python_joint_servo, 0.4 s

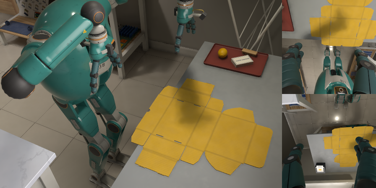R joints 99 82 -45 115 118 -113 -25, 353 -262 1174, 1 -1 -100, 0 100 -1, 126, tips 0 -75 146, 12 74 147, -12 74 147. L joints 112 45 -66 78 -75 106 -29, 499 88 1143, -1 0 -100, 1 -100 0, 126, tips 0 75 145, 12 -74 147, -12 -74 147. Torso joints 471. Base. Camera 896 -901 1835, -40 62 -68, 88 47 -8
right.servo_j([1.720, 1.426, -0.791, 2.005, 2.067, -1.981, -0.441])
right.gripper.move(0.126)
right.move_thumb(0.000, -0.075, 0.146)
right.move_index(0.012, 0.074, 0.147)
right.move_middle(-0.012, 0.074, 0.147)
left.servo_j([1.957, 0.793, -1.154, 1.366, -1.317, 1.852, -0.507])
left.gripper.move(0.126)
left.move_thumb(0.000, 0.075, 0.145)
left.move_index(0.012, -0.074, 0.147)
left.move_middle(-0.012, -0.074, 0.147)
torso.move(0.471)
base.move(0.000, 0.000, 0.000)

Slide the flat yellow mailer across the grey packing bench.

right.servo_j([1.723, 1.426, -0.790, 2.005, 2.069, -1.982, -0.440])
left.servo_j([1.932, 0.808, -1.159, 1.380, -1.332, 1.795, -0.357])
